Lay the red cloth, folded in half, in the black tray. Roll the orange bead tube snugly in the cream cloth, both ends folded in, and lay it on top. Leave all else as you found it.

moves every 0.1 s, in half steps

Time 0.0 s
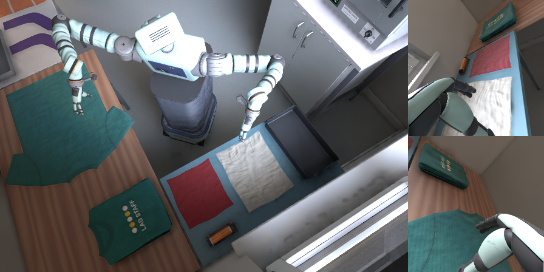C570 R344762384500600500471500404081t513490603i518589604m503590605e319725474 L538777354500600500529500596081t513510603i518411604m503411605e580757436

R499498503 L501496502
R499492503 L499492503
R500480504e500486500 L500482504e502476504
R503468505498500501500e501470502 L500468504498500501500e503458507
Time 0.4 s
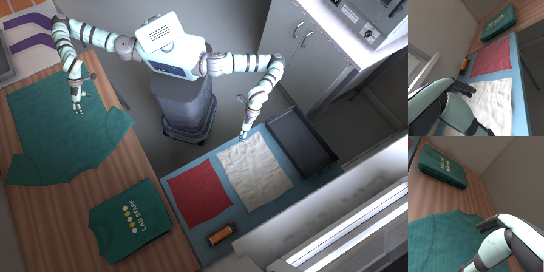C570 R344759384500600500471500404081t513490603i518589604m503590605e319724474 L538774354500600500529500596081t513510603i518411604m503411605e580755436

R501456506e501460502 L501458506e505444506
R501450506e499462498 L503452505e505440502
R501450502e497466495 L501450502e505444497
R500460500e497472495 L498458501e505454497
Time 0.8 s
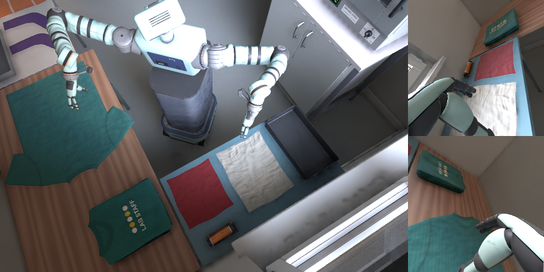C570 R345749385500600500471499404081t513490603i518589604m503590605e319716474 L538764354500600499529501596081t513510603i518411604m503411605e581743437

R500466500e496474497 L498464501e504458500
R498462501e497472499 L501462502e504456500
R499462503e497470499 L501460502e504456500
R502462504498500501500e499470498 L501460502e504454500
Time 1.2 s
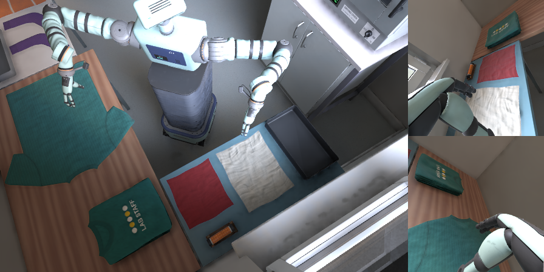C570 R345741385500600499471499404081t513490603i518589604m503590605e319709474 L538756354500600499529501596081t513510603i518411604m503411605e582733437

R501464502e499472498 L499464503e503456501
R498466501e498474496 L499466503e503462501
R498464501e498470496 L500462500e503458501
R501458502e501466497 L500456500e504450498
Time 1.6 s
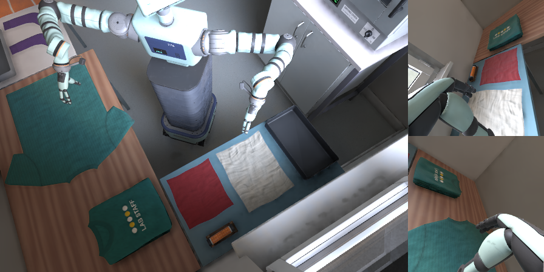C570 R345733385499600499471499404081t513490603i518589604m503590605e318703474 L538748354500600499529501596081t513510603i518411604m503411605e583724437

R501460502e501468497 L499460503e502456499
R499468503e501474497 L499468503e502464499
R498468501e499474498 L498466501e502464499
R500462500502500499500e500468496 L498462501e502456499
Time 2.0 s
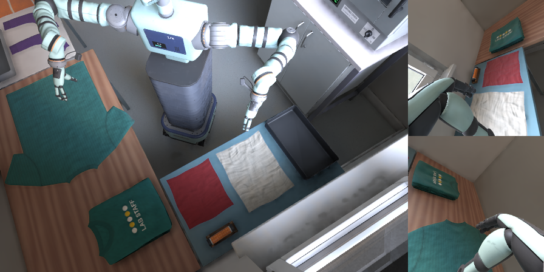C570 R344725385500600499471499404081t513490603i518589604m503590605e318696473 L538740354500600499529501596081t513510603i518411604m503411605e583715437

R500462500e501466497 L501460502e502456499
R501466502e501470497 L501466502e502462499
R499476503e500470500 L500474500e502464499
R498488501e500482500 L498486501500500500500
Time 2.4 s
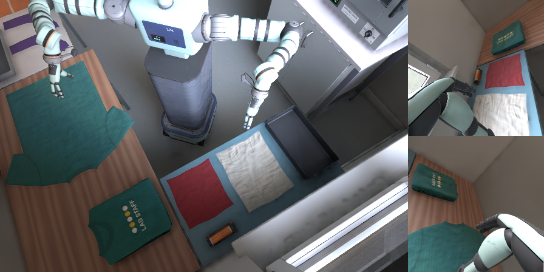C570 R345720384500600500471500404081t513490603i518589604m503590605e319689473 L538734354500600500529501596081t513510603i518411604m503411605e583706437

Re500494500
hold
L500494500500500500500
hold
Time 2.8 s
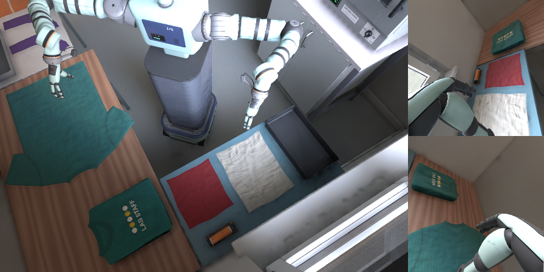C570 R344720384500600500471500404081t513490603i518589604m503590605e319688473 L538735353500600500529500596081t513510603i518411604m503411605e583705437

hold
B503501503
B511503510
B521505520
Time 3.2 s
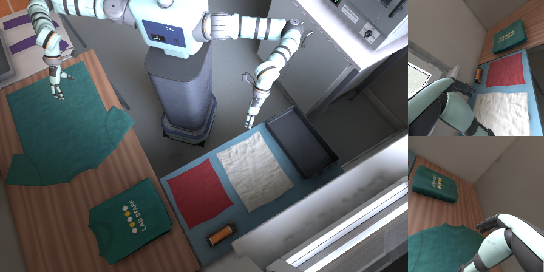C570 R346719381500600499473499404081t513490603i518589604m503590605e319688469 L540734354500600499527501596081t513510603i518411604m503411605e584705436

B532508530
B541511538
B549514545
B555516551
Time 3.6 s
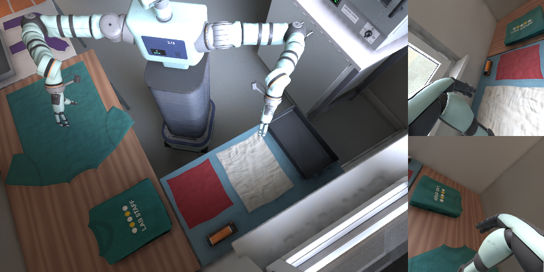C570 R355720352500600500483500401081t513490603i518589604m503590605e319688436 L551734346500600500517500599081t513510603i518411604m503411605e586704433

B559517556
B562518559
B563518559
B561518558
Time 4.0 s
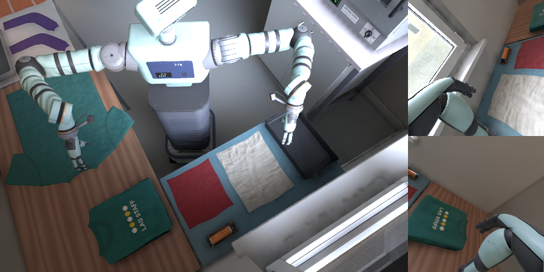C570 R382720303500600500503500400081t513490603i518589604m503590605e328688385 L575734335500600500497500600081t513510603i518411604m503411605e591705430

B559517556
B554516551
B547513544
B540511537
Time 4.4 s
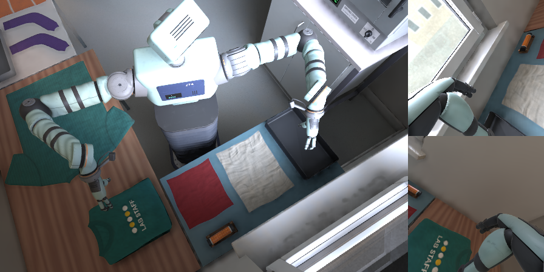C570 R408720270500600500518500402081t513490603i518589604m503590605e343688342 L594735331500600500482500598081t513510603i518411604m503411605e596705428

B531508529
B520505519
B510502509
hold
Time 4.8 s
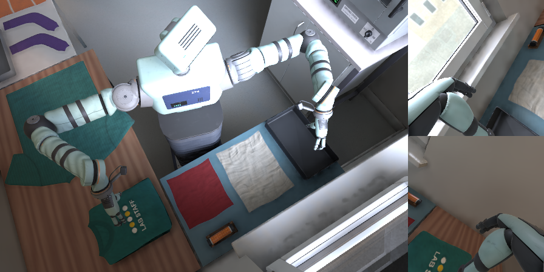C570 R418720261500600500523500403081t513490603i518589604m503590605e350688326 L601735331500600500477500597081t513510603i518411604m503411605e598705427

hold
hold
hold
hold
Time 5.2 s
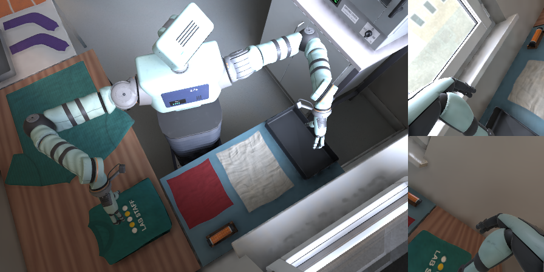C570 R417719262500600500523500403081t513490603i518589604m503590605e351688325 L600734332500600500477500597081t513510603i518411604m503411605e598705426

hold
hold
hold
hold
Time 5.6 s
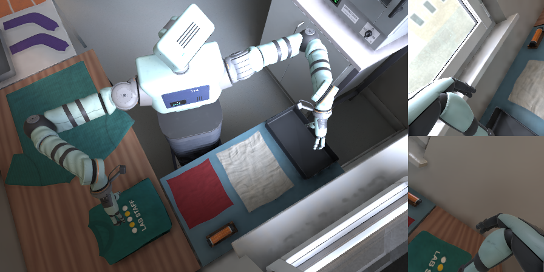C570 R417720261500600500523500403081t513490603i518589604m503590605e351688325 L600734331500600500477500597081t513510603i518411604m503411605e598705426

R499500503
R506504504505500496500
R518508509510498489500
R528514517515498480500
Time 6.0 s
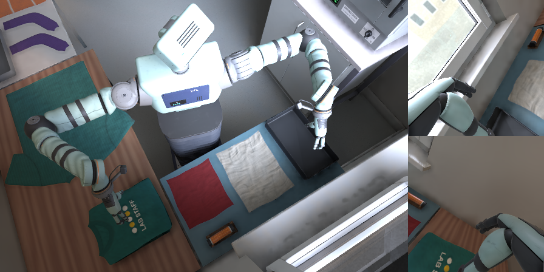C570 R420722263506600505524504403081t513490603i518589604m503590605e351689324 L600734331500600500477500597081t513510603i518411604m503411605e598705426

R539518526520498473500e502510495
R553516532526498466500e503510492
R567514539533500458500e504510489
R576510543540502450500e505518487
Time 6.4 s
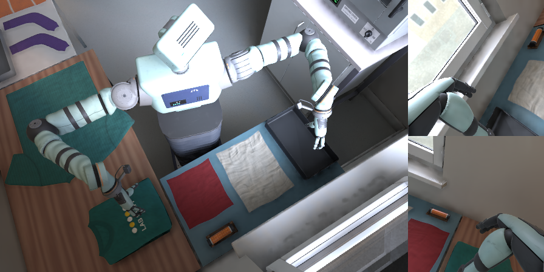C570 R434725270533591526527517405081t513490603i518589604m503590605e351691323 L600734331500600500477500597081t513510603i518411604m503411605e598705426

R584502546548506443500e506524484
R587490547556512437500e509524482
R585476543564518434500e506528486
R579462535574524431500e509532482
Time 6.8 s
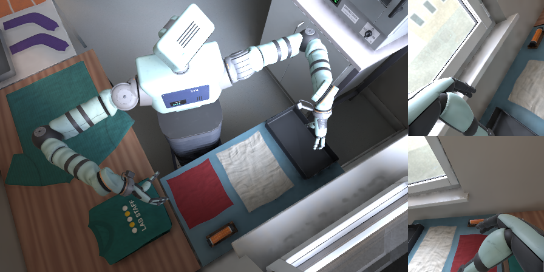C570 R455721281571547552532544416081t513490603i518589604m503590605e353697319 L600734331500600500477500597081t513510603i518411604m503411605e598705426

R572452521584528431500e509538482
R562446499593534431500e513540481
R546450476601542434500e511540486
R530464452610546438500e510546489
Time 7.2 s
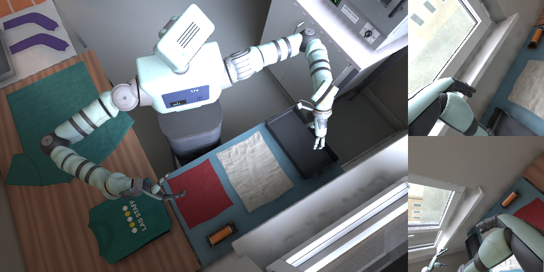C570 R468708278589471534543575450081t513490603i518589604m503590605e356705315 L600734331500600500477500597081t513510603i518411604m503411605e598705426

R516486432617548444500e514544487
R511516421627548450500e515548486
R512550423633548458500e523548482 L498498501
R512586437635546466500e526542481
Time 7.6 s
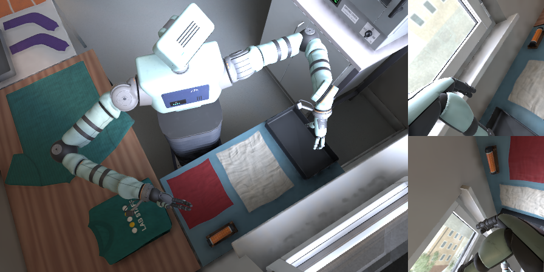C570 R470714258571445456564576509081t513490603i518589604m503590605e359714312 L600734331500600500477500597081t513510603i518411604m503411605e598704426

R511618459636544474500e527542483
R511640486634542484500e528542484
R510652517632538497500e528536484
R508654549626534504500e529532486
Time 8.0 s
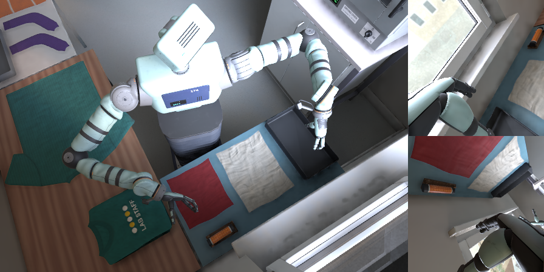C570 R472748256546511412580538546081t513490603i518589604m503590605e365724308 L600735331500600500477500597081t513510603i518411604m503411605e598705426

R506644577618530510500e528530489
R503626598610526516500e528528489
R498608612601522520500e526526490
R496586615589516524500e525524492
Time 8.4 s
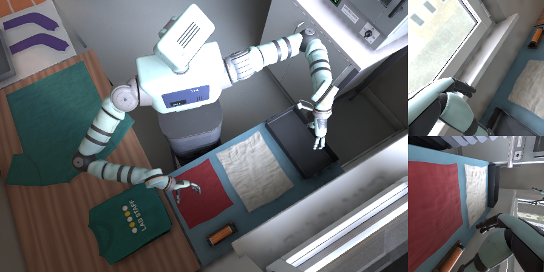C570 R472778279525578442587509549081t513490603i518589604m503590605e371731307 L600735331500600500477500597081t513510603i518411604m503411605e598705426

R493562614578510524500e523520493
R489544607569508524500e522518494
R489528592557504521500e518516496
R490516576544502519500e516514497
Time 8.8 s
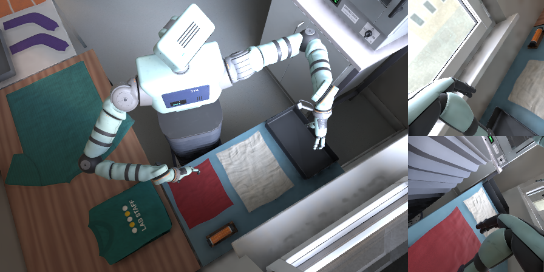C570 R470788302507599485589501546081t513490603i518589604m503590605e375736306 L600735331500600500477500597081t513510603i518411604m503411605e598705426

R490510558534500515500e513510498
R490504540523500511500e508506498
R493500523514500506500e506504499
hold
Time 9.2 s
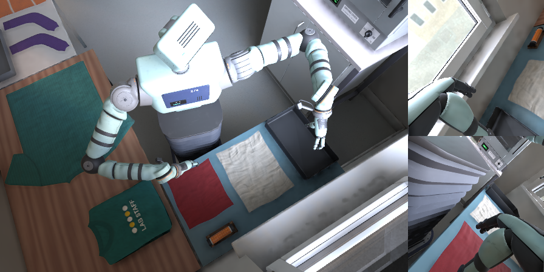C570 R468789310500600500589500546081t513490603i518589604m503590605e377737306 L600735331500600500477500597081t513510603i518411604m503411605e598705426

hold
hold
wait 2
R496494502
hold
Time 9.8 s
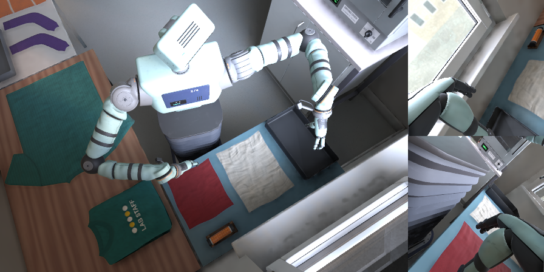C570 R468789310500600500589500546081t513490603i518589604m503590605e377737306 L600735331500600500477500597081t513510603i518411604m503411605e598705426

hold
hold
Le501508497
Le504528494
Re500498500 Le504544489
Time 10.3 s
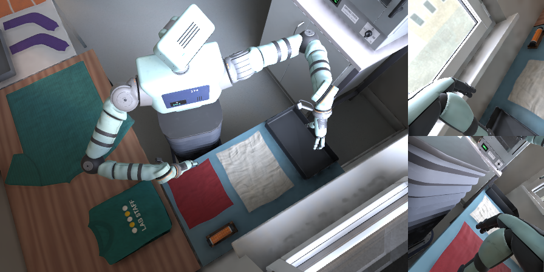C570 R468789310500600500589500546081t513490603i518589604m503590605e377737305 L600735331500600500477500597081t513510603i518411604m503411605e598707425

Le504546485
R499502503t500504501i500496501m500496500 L493500499500502500500t500496501i500504501m500504500e503544483
R496508502t500510501i500490501m500490500 L482504491500506500500t500490501i500510501m500510500e504532480
R496516502t500511501i500488501m500488500 L465514479500512500500t500489501i500512501m500512500e507512481
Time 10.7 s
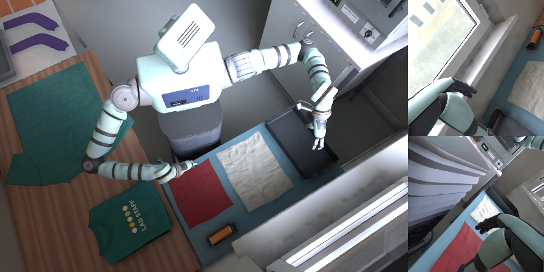C570 R468789310500600500589500546078t513494604i518584605m503585605e377737306 L599735330500600500479500598078t513506604i518416605m503415605e599716422

R496532502t500513500i500488500m500488500 L446530466500518500500t500487500i500512500m500512500e509500469
R498540501t500511500i500489500m500488500 L431536453500524500500t500489500i500511500m500512500
R498542501i500495500m500492500 L421540447500530500500i500505500m500507500
R498538501t500509500i500495500m500496500 L419544446500530500500t500491500i500505500m500504500e516488441
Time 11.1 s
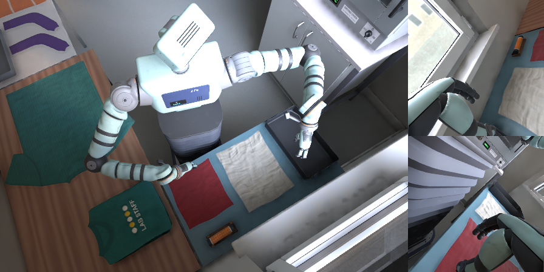C570 R468797310500600500589500546052t513507605i518571606m503572605e378742308 L587742322500600501494499600052t513493605i518429606m504428605e602714413

R496526502498500501500t500501500i500499500 L418544444498530501500t500499500i500501500e514506431
R497516504t500504500i500498500m500498500 L418544444498530501500t500496500i500502500m500502500e508532421
Rt501518497i500488499m500492499 L418544444498530501500t501482497i500512498m500508499e500560418
Rt500501500i500498500m500497500 L418546444498530501500t500499500i500502500m500503500
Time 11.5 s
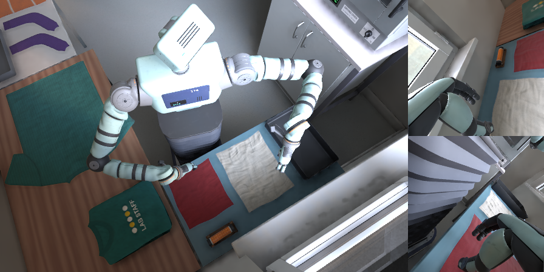C570 R468803310499600500589501546044t513512605i518568606m504569605e378745309 L570753309501600501516499599044t513488605i518432606m504431605e604720396

R498496501 L416544445498532501500
L416546445498532501500
L415546443498530501500
L415544443498530501500e454566418
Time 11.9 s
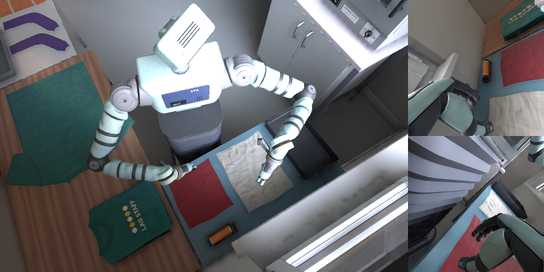C570 R468803310499600500589501546041t513513605i518566606m504566605e378745309 L552764297501600501539499592041t513487605i518434606m504434605e598734377

L418544444498530501500e449560422
L419546446498530501500e444552425
L418546444498530501500e438544427
L418544444498530501500e435536429
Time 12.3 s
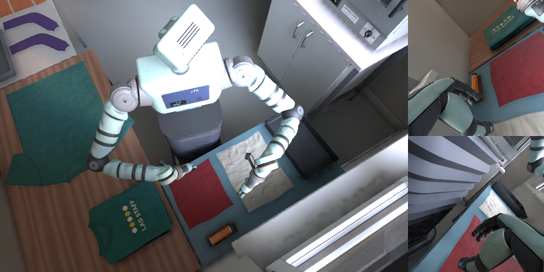C570 R468802310499600500589501546042t513512605i518567606m504566605e378745309 L532776283500600500561499579042t513488605i518433606m504433605e586745360

L419544446498530501500e431530431
L420546445498528501500e427526435
L423546446498526501500
L427548451498526501500
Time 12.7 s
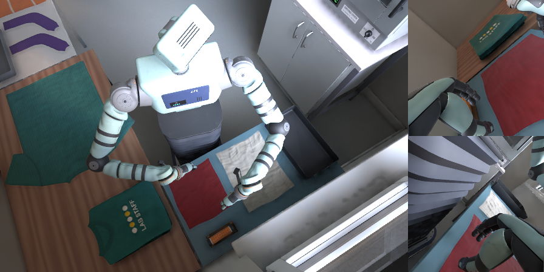C570 R468802310500600500589501546042t513512605i518567606m504566605e378745309 L515786270500600500577499564042t513488605i518433606m504433605e570750346

L432550455498524501500
L438550459498520501500
L442548463498516501500
L451542468498514501500
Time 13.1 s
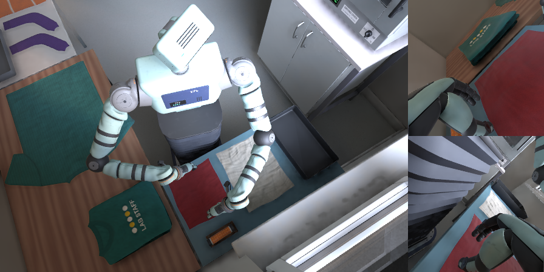C570 R468803310500600500589501546042t513512605i518567606m504566605e378745309 L503796262500600500585500552042t513488605i518433606m504433605e554751336

L465530477498510501500
L479516488500506500500
L492506497
hold
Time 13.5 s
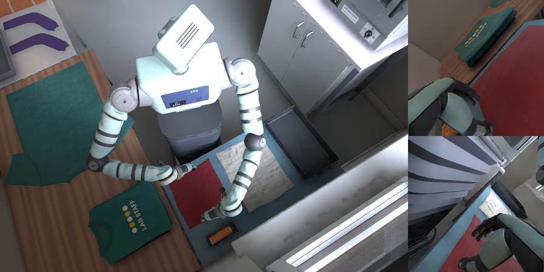C570 R468803310500600500589500546042t513512605i518567606m504566605e378745309 L496802257500600501589500546042t513488605i518433606m504433605e546750332

hold
hold
hold
hold
R502498504 L502494504
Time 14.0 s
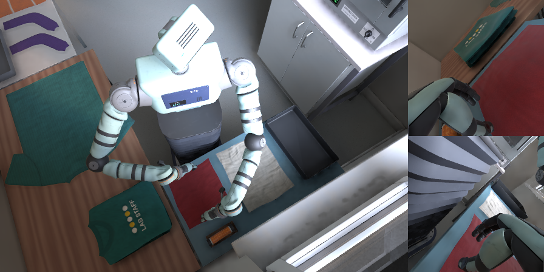C570 R468803310500600500589500546042t513512605i518567606m504566605e378745309 L496802257500600500589500546042t513488605i518433606m504433605e546750332

R504498503
hold
hold
R501500502 L501500502
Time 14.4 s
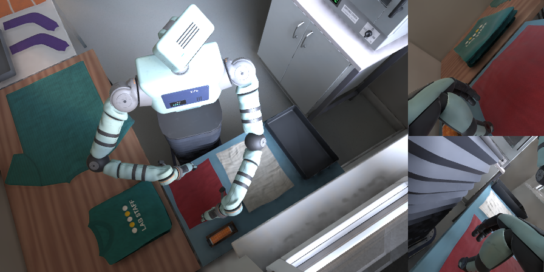C570 R468803310500600500589500546042t513512605i518567606m504566605e379745309 L496802257500600500589500546042t513488605i518433606m504433605e546750332

R501506502 L501504502
R501512502 L502512504
R501518502 L502518504
R501522502 L501520502
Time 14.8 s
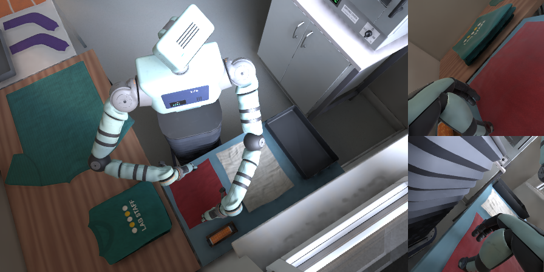C570 R468806310500600500589500546042t513512605i518567606m504566605e379747310 L496805257500600500589500546042t513488605i518433606m504433605e545751333

R501522502 L501522502
R501522502 L500520504
R501520502 L502518504
R501514502 L501514502
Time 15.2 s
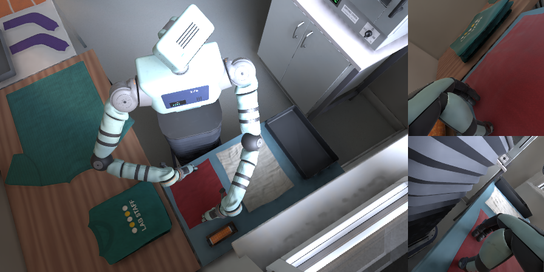C570 R468812310500600500589500546042t513512605i518567606m504566605e380749311 L496811257500600500589500546042t513488605i518433606m504433605e543752333

R501508502 L501508502
hold
R499502503500498500500
hold
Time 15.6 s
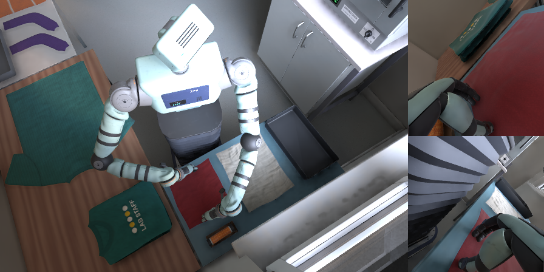C570 R468812310500600500588500547042t513512605i518566605m504566605e380750312 L496812257500600500589500546042t513488605i518433606m504433605e542752333

hold
R501504502m500501500 L501500502
R501506502 L501504502
R499508503
hold
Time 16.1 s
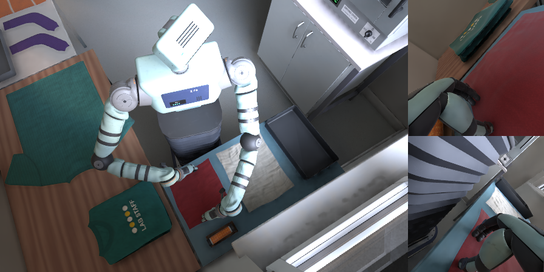C570 R468812310500600500588500547042t513511605i517566605m503566605e381750312 L496812257500600500589500546042t513488605i518433606m504434605e541752332

Rt500501500
Ri501501500
Rt500503500i501497500m500498501 Lt500498500i500503500m500502501
R498506501t500505500i500495500m500496500 L501502502t500495500i500505500m500505500
R498504501m500495500 L501500502i500505500
Rt500505500i500495500m500495500 Lt500495500i500506500m500505500
Rt500505500i500495500m500495500 Lt500495500i500506500m500505500
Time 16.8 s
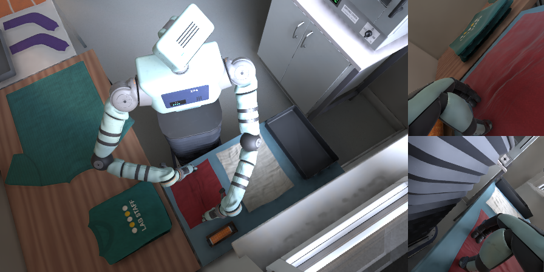C570 R468812310500600500588500547036t513514605i518562605m504562605e381750312 L496812257500600500589500546033t513484605i518438606m504438605e541752332

R501504502i500495500m500495500 Lt500495500i500506500
Rt500505500i500495500m500495500 Lt500495500i500506500m500505500
Rt500505500i500495500m500495500 Lt500495500i500506500m500504501
Rt500505500i500495500m500495500 Lt500495500i500506500m500504501
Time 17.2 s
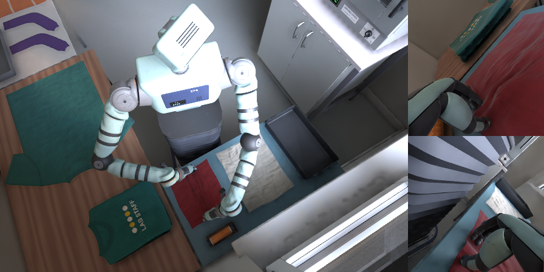C570 R468812310500600500588500547027t512517605i518557605m504556605e381750311 L496812257500600500589500546023t513480605i518445606m504444605e541752332

Rt500506500i500495500m500495500 Lt500494500i500507500m500505500
Rt500506500i500495500m500495500 Lt500495500i500507500m500506500
Rt500507500i500495500m500495500 Lt500494500i500507500m500505500
Rt500507500i500495500m500495500 Lt500494500i500507500m500505500
